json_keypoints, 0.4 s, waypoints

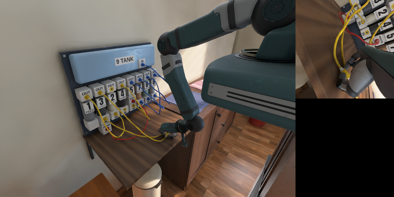R 381 -20 2, 28 -29 -92, 93 31 18, 3, tips 18 34 106, 18 58 108, 7 44 63. Camera 13 476 550, 64 -62 -45, -70 -71 -2
{"arm": {"points": [347.9, 15.0, 111.7, 370.4, -23.1, -0.5, 391.7, -16.0, 3.7], "thumb": [18.2, 33.5, 106.2], "index": [18.3, 58.3, 108.0], "middle": [6.6, 44.3, 62.9]}}

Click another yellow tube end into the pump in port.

{"arm": {"points": [332.5, 39.0, 93.7, 380.4, -23.5, 2.6, 396.0, -11.1, 4.5], "thumb": [18.2, 36.9, 103.6], "index": [19.3, 53.1, 105.3], "middle": [6.6, 44.3, 62.7]}}
